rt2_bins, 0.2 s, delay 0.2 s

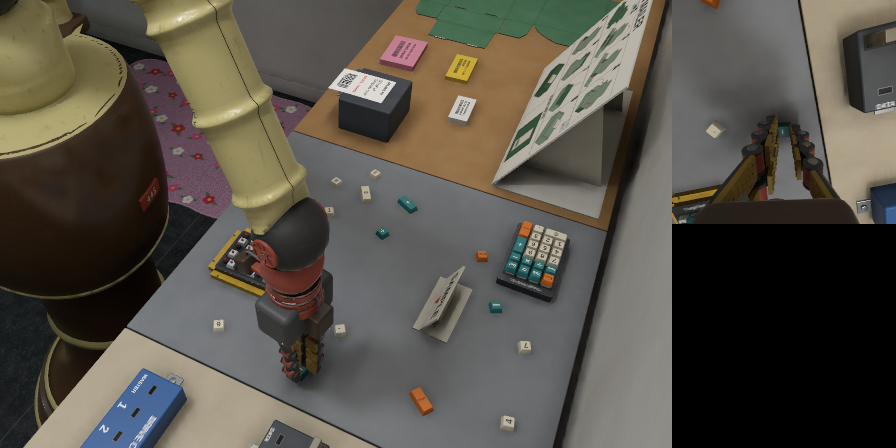R 546 -229 26, -1 0 -100, -36 -93 0, 14. Base. Camera 708 -622 779, -18 65 -74, 96 27 0

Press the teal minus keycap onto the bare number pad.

0 128 129 135 128 128 125 235 128 128 128
